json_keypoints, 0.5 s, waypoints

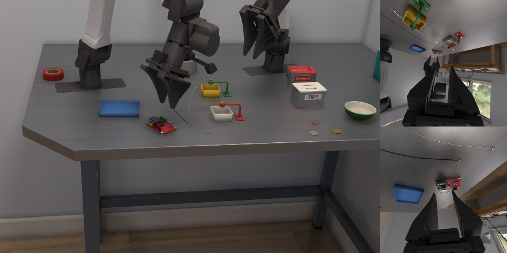R 342 -152 60, 17 -40 -90, 92 39 0, 37. L 281 97 149, 29 -69 -66, 92 39 1, 32. Camera 1465 -523 611, -83 32 -46, 33 94 5
{"right": {"points": [322.4, -104.0, 168.7, 316.1, -162.7, 60.4, 368.4, -140.3, 60.2]}, "left": {"points": [245.7, 180.0, 227.9, 304.9, 107.1, 148.8, 257.0, 87.1, 148.5]}}

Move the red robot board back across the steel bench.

{"right": {"points": [319.3, -108.4, 132.0, 312.4, -172.9, 27.1, 365.3, -151.8, 26.1]}, "left": {"points": [245.7, 180.1, 227.8, 304.5, 107.0, 148.6, 256.6, 87.2, 148.3]}}
